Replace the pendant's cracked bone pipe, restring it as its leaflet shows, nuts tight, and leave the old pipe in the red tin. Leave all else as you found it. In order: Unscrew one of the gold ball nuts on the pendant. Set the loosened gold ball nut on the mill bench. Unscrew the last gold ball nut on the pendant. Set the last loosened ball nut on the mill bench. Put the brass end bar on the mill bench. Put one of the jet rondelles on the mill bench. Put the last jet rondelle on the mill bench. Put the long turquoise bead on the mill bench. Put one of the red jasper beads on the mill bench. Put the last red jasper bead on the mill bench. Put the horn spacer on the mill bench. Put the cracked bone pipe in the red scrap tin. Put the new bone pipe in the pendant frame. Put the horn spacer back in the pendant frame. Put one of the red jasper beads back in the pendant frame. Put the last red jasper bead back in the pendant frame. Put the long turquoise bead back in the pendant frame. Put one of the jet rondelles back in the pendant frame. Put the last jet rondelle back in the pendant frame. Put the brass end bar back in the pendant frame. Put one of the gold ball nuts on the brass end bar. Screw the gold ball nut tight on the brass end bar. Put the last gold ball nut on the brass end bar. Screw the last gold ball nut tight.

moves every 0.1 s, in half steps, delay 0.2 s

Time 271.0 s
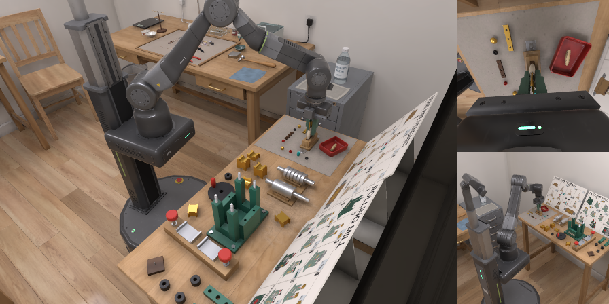C540 R565679482500600500578500438009e490571507

R497498500
hold
R497494500
R497490500
R499482499
R499472499
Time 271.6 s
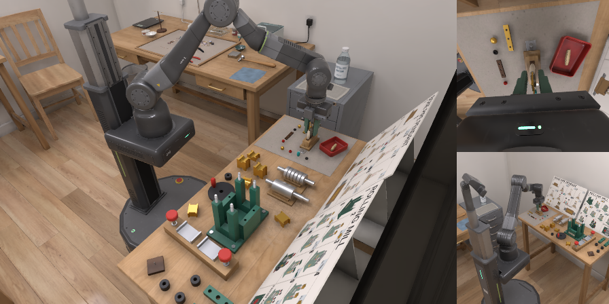C540 R565678482500600500578500438022e490570507

R497460500
R497452500
R497448500
R499444499
R486456509
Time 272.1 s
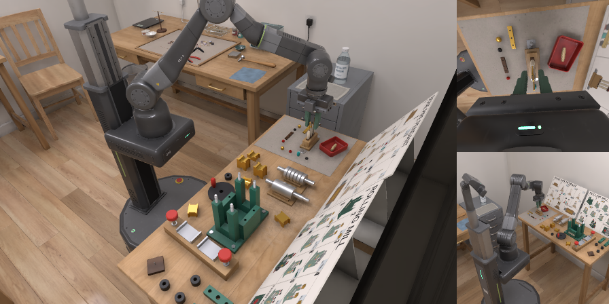C540 R565669482500600500578500438022e486566508

R462478528
R443506540
R439534545
R446558540
R455568532
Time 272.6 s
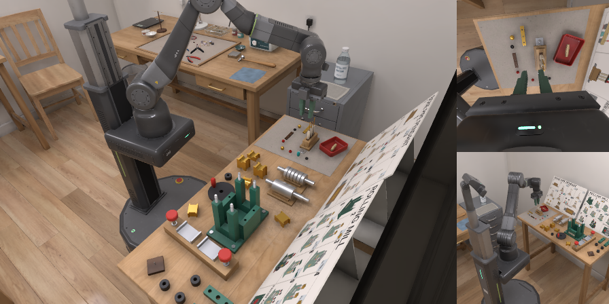C540 R556664488501600500578500438022e478559512

R466566523
R480556514
R490542505
R496528502
R497516500
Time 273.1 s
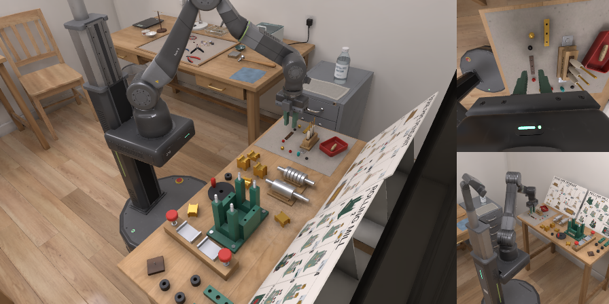C540 R547680495500600500578500438022e480560514

R497508500
hold
hold
R499498499
hold
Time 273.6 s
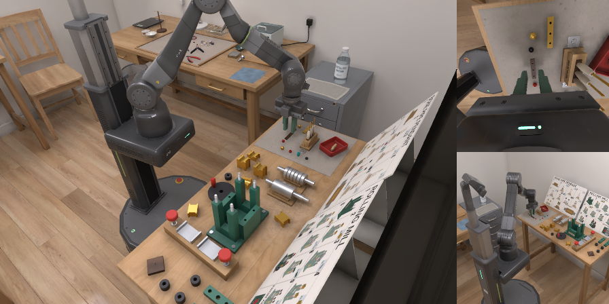C540 R547684495500600500578500438022e482562514

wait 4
R500512500
R500524500
R499526501
R497518500500500500500
R497512500
R499506499
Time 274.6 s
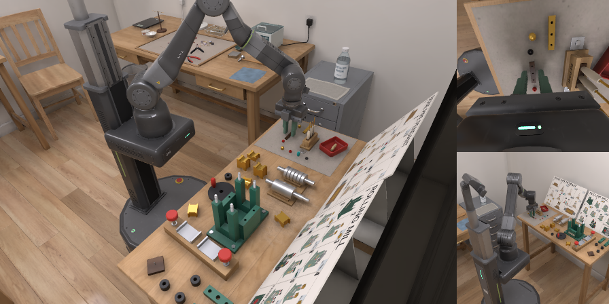C540 R547689495500600500578500438022e485564514

R499502499
hold
hold
R497498500500500500478
hold
hold
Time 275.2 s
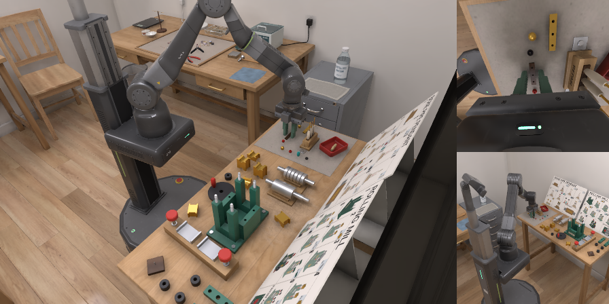C540 R547691495500600500578500438022e486566514

hold
hold
R500492500
R500486500
R497478500
R496472499
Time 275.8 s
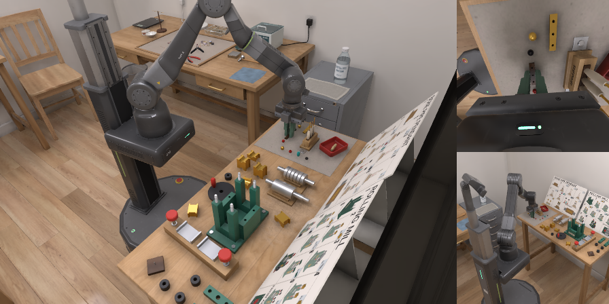C540 R547690495500600500578500438010e486565514

R500458497
R505446494
R513432488
R524424479
R535424470
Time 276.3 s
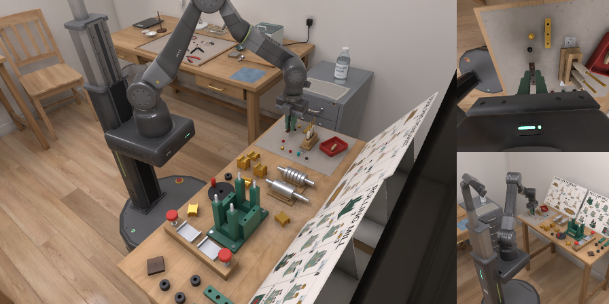C540 R548679494500600500578500438010e480560514

R540432464
R544444462
R544458462
R536484468
R524504479
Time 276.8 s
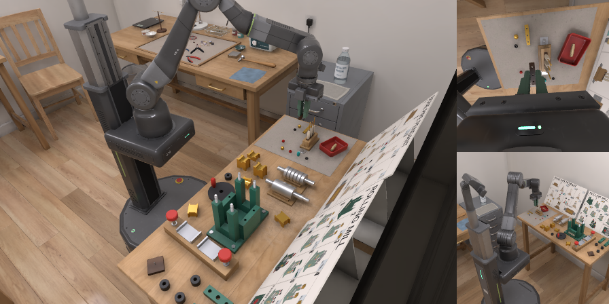C540 R560661485500600500578500438010e481562510

R512510489
R501506496
R497504500
R497502500
hold
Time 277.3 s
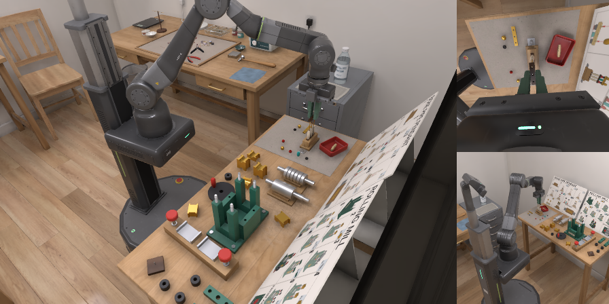C540 R565662481500600500578500438010e484565508

hold
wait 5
R497500500
R497504500
R497508500
R499510499
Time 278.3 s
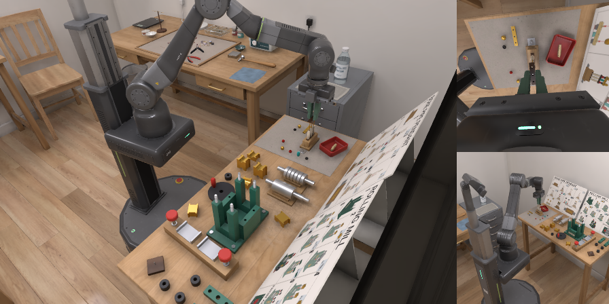C540 R564663481500600500578500438010e485565508

R499508499
R497508500
R497508500
R497508500
R497508500
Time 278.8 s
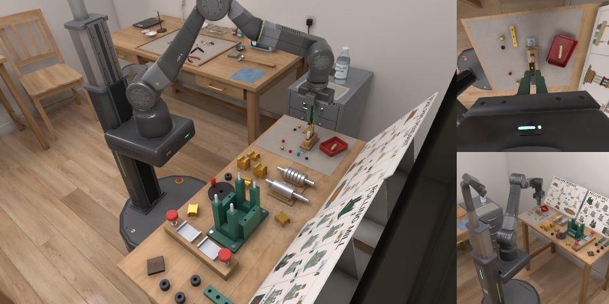C540 R564666481500600500578500438010e486566508

R497510500
R499510499
R499508499
R497508500
R497508500
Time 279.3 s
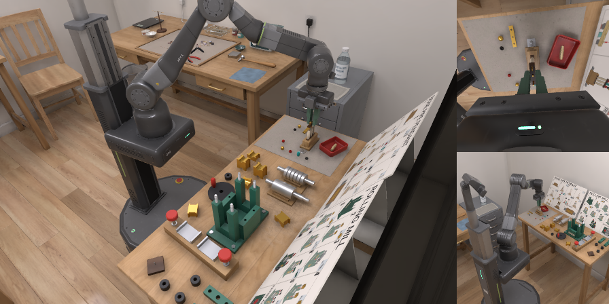C540 R565668481500600500578500438010e487567508

R497508500
R499508499
R499508499
R497508500
R497506500
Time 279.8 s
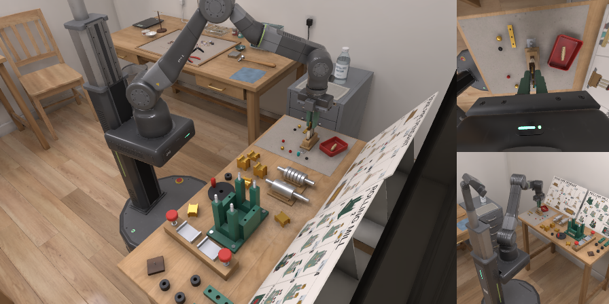C540 R564671481500600500578500438010e488568508

hold
hold
R497498500500500500512
hold
hold
hold
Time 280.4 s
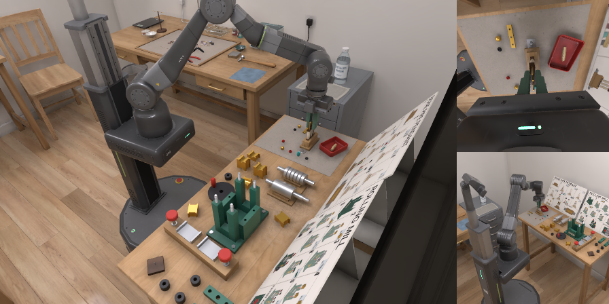C540 R564672481500600500578500438010e488568508

hold
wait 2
R499494499
R499486499
R497476500
R497468500
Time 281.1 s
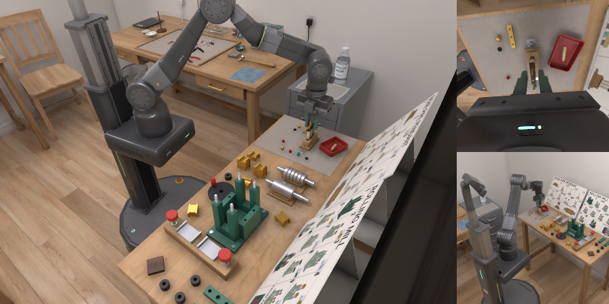C540 R564672481500600500578500438022e488568508

R500460500
R494456498
R471468485
R449490470
R436522464
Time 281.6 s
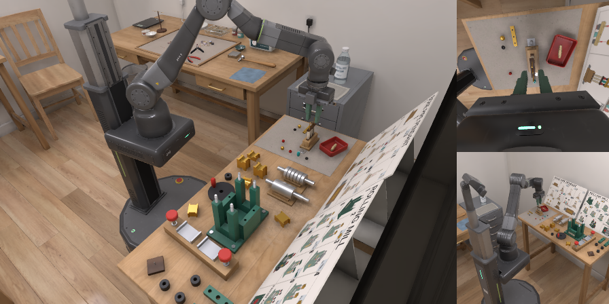C540 R564663481500600500578500438022e485565508

R434546463
R441562467
R453568474
R471564485
R485552492
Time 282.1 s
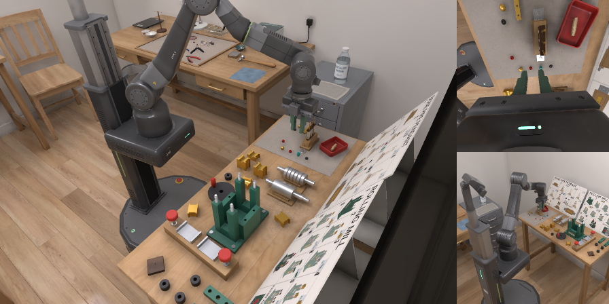C540 R548673471500600500578500438022e479561502

R493536496
R496520499
R497510500
R499506501
hold
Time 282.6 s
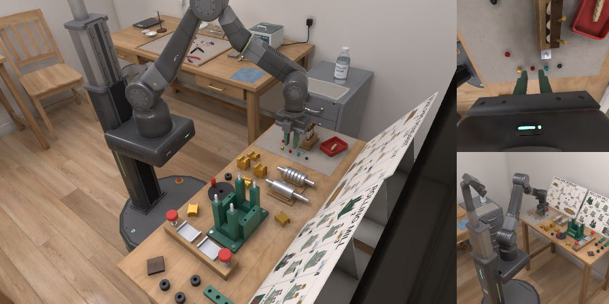C540 R545684470500600500578500438022e482564501

hold
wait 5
R497512500
R497524500
R499524501
R499518501
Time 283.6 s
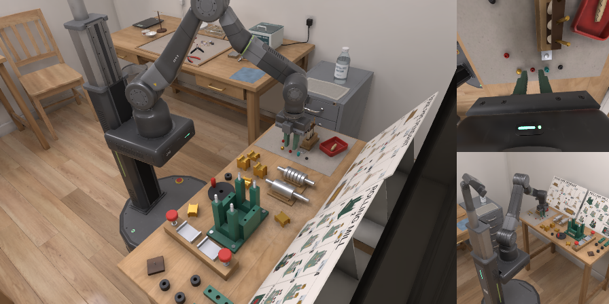C540 R545685470500600500578500438022e483565501

R497512500
R497508500
hold
hold
hold
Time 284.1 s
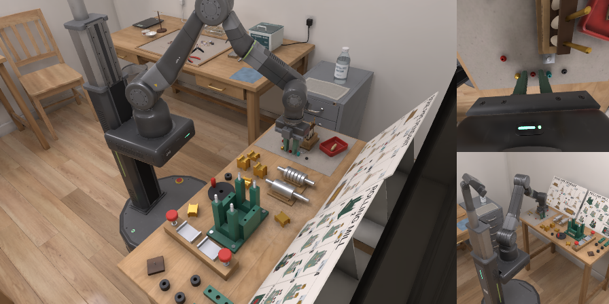C540 R545690470500600500578500438022e486567500

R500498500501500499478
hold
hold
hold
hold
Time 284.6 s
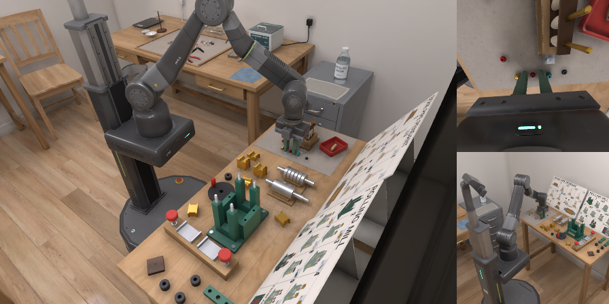C540 R545691470500600501578500438019e486567500

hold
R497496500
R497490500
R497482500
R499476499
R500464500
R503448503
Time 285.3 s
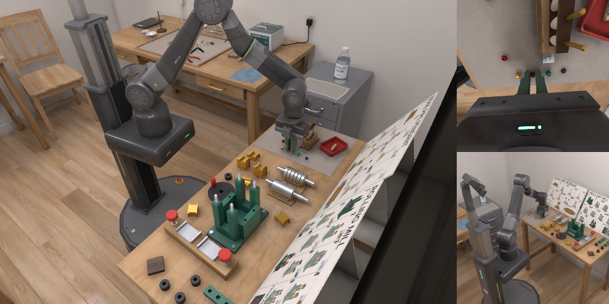C540 R545689470500600501578500438011e485566500

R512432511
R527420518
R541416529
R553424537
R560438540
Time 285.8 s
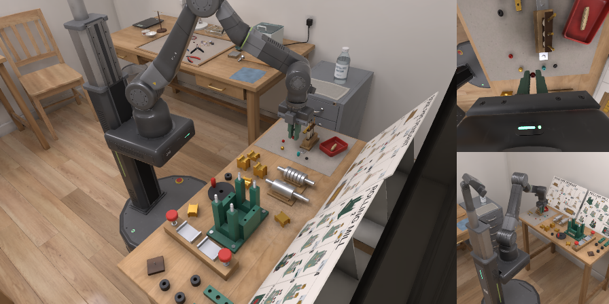C540 R548673472500600500578500438011e479561503

R562456542
R553478537
R538502526
R522514514
R507512507
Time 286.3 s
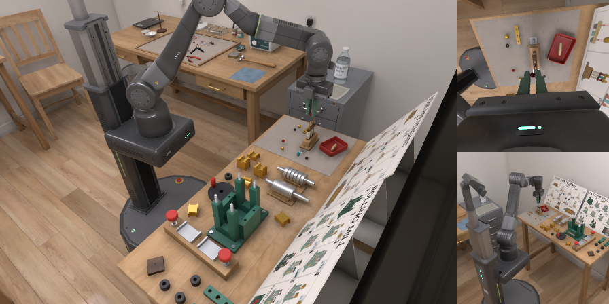C540 R565659483500600500578500438011e484565509

R499504501
R496502499
hold
R499500499
hold
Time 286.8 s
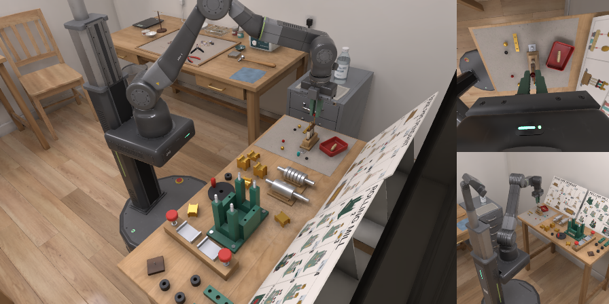C540 R567662485500600501578500438011e486566509

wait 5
R497500500
R497504500
R497508500
R497510500
R499510499499500499500
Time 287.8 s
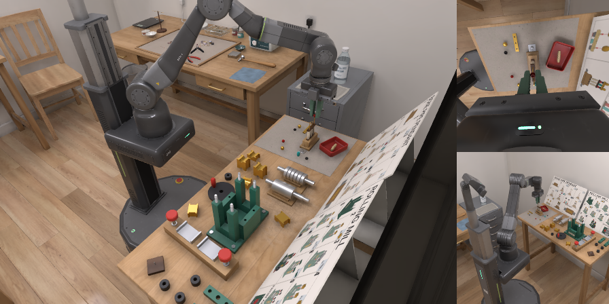C540 R567662485500600501578500438011e486566509

R499508499
R497508500
R497508500
R497508500
R497508500
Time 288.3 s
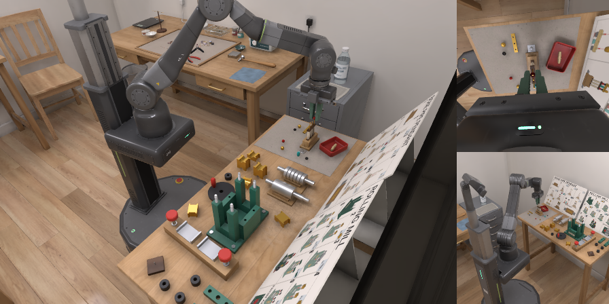C540 R567666485501600500578499438011e487567509

R497508500
R499508499
R499508499
R499508499
R497508500
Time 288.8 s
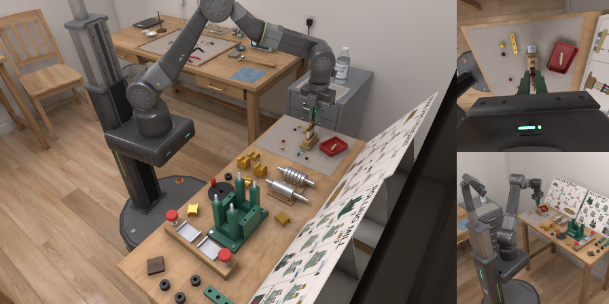C540 R567668485501600500578500438011e488568509

R497508500
R497506500
hold
hold
hold
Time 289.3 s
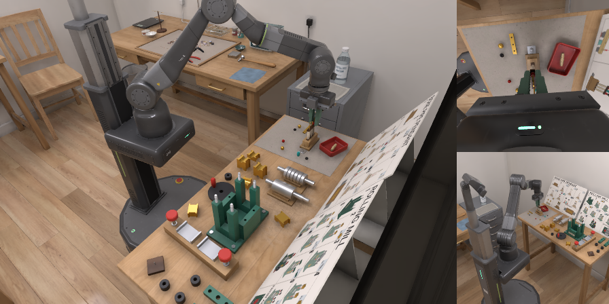C540 R567671485501600500578500438011e489569509

R499498499500500500511
hold
hold
hold
hold
hold
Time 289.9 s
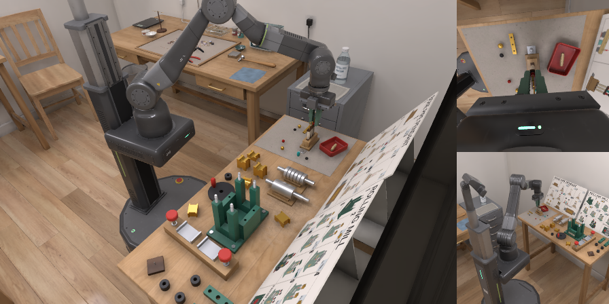C540 R567671485500600500578500438016e489569509

R497496500
R497492500
R497484500
R497476500
R497468500
R499460499
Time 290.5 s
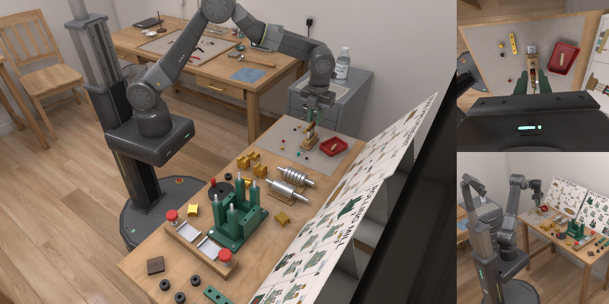C540 R567669485500600500578500438022e488568509

R482466500
R451484502
R427506504
R412532505
R415554505
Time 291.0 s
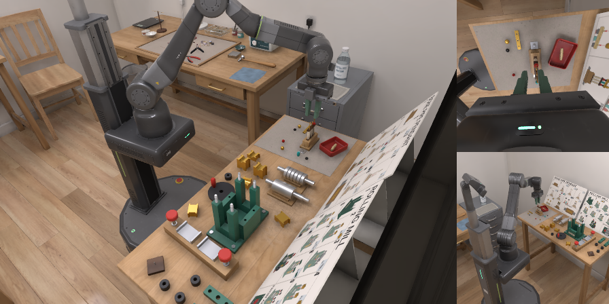C540 R560662485501600500578499438022e480560510

R425566503
R442566502
R465558501
R483544501
R493530502
